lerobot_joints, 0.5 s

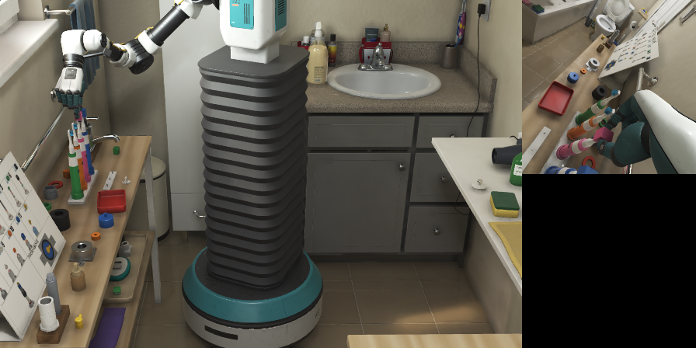R joints 17 40 107 52 -82 -12, 496 -363 251, 2 0 -100, 91 42 2, 5, tips 15 32 124, 16 60 126, 7 45 62, -10 43 56, -22 42 51. Torso joints 426. Base. Camera 2087 994 1040, -81 -37 -44, -42 91 0
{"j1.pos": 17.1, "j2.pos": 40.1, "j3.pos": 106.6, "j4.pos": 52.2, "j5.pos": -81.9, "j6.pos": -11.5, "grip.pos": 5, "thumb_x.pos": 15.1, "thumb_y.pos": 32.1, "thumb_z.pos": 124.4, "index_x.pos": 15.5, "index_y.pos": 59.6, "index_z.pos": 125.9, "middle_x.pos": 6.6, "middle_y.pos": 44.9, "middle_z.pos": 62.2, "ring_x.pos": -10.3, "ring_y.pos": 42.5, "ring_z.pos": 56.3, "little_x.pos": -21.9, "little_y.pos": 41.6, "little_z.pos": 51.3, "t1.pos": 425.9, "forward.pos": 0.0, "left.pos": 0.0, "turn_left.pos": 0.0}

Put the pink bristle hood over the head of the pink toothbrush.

{"j1.pos": 16.4, "j2.pos": 39.3, "j3.pos": 105.6, "j4.pos": 51.5, "j5.pos": -80.7, "j6.pos": -12.6, "grip.pos": 0, "thumb_x.pos": 15.1, "thumb_y.pos": 31.1, "thumb_z.pos": 124.4, "index_x.pos": 15.5, "index_y.pos": 58.6, "index_z.pos": 125.9, "middle_x.pos": 6.6, "middle_y.pos": 44.4, "middle_z.pos": 63.0, "ring_x.pos": -10.5, "ring_y.pos": 42.4, "ring_z.pos": 56.0, "little_x.pos": -21.4, "little_y.pos": 41.6, "little_z.pos": 51.2, "t1.pos": 425.9, "forward.pos": 0.0, "left.pos": 0.0, "turn_left.pos": 0.0}
